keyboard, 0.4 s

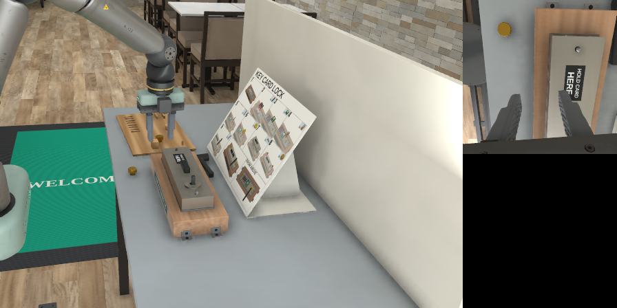R -152 506 1162, 0 100 1, 92 0 40, 42. Base. Camera 656, 3 43 90, 100 -6 0

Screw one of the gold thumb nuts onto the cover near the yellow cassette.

> a73 f52 w46 q7
